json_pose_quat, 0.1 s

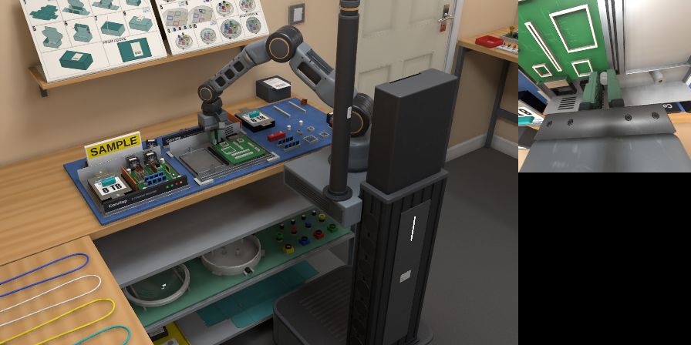R 497 279 922, 0 0 -100, 1 100 0, 12. Base. Camera -1029 1065 1810, 72 -46 -52, -55 -83 -2
{"arm": {"position": [0.497, 0.279, 0.922], "rotation": [0.002, 0.006, 1.000, 0.001], "gripper": 0.012}, "base": [0.000, 0.000, 0.000]}

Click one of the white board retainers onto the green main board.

{"arm": {"position": [0.496, 0.279, 0.919], "gripper": 0.006}}
